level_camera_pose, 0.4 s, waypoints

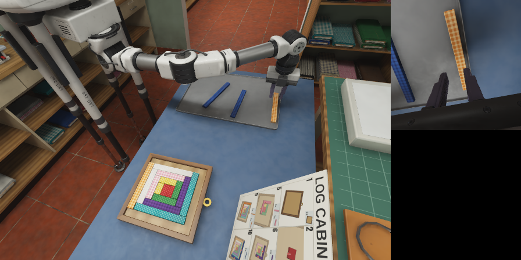R 292 551 626, -1 100 1, 95 1 -31, 28. Base. Camera 638, -7 77 64, 100 9 0
R573638407499600501595501469028 B500500500

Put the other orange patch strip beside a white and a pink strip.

R576639408500600500595500469028
